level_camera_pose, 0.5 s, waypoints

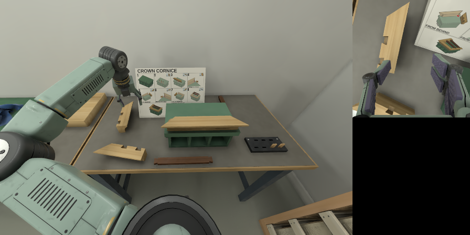R -236 383 518, -7 96 26, 95 -2 33, 78. Base. Camera 1351, 0 69 72, 100 0 0
R441596380493596526595498533078 B500500500

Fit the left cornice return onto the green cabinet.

R422612391497595532599500510078
